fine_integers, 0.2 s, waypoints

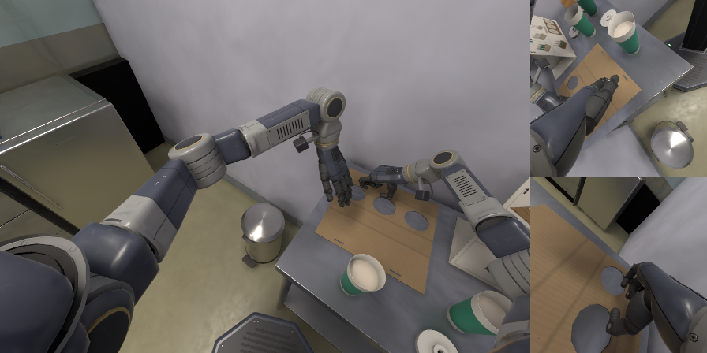R 620 -266 32, 4 1 -100, 36 93 2, 26, tips 16 18 107, 16 75 107, 6 43 74, -10 40 66, -22 39 60. L 524 -47 156, 16 30 -94, 46 82 35, 30, tips 55 -104 74, 27 -143 97, 5 -154 102, -17 -145 97, -40 -125 83. Base. Camera 110 15 648, 63 14 -77, 21 -98 0
61989,-26646,3177,5708,30495,250,2617,1619,1803,10657,1628,7499,10738,616,4342,7411,-978,4016,6636,-2156,3911,5955,52377,-4677,15634,7610,29155,5223,2955,5546,-10384,7405,2680,-14323,9694,455,-15356,10185,-1749,-14491,9744,-4026,-12470,8319,0,0,0

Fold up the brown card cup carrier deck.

61988,-26583,3169,5702,30494,232,2694,1621,1797,10650,1650,7493,10724,617,4315,7486,-985,3960,6573,-2094,3985,5945,52361,-4612,10463,7604,29138,5175,2958,5564,-10376,7408,2672,-14310,9709,485,-15332,10179,-1804,-14481,9729,-4078,-12521,8319,-6,-15,0
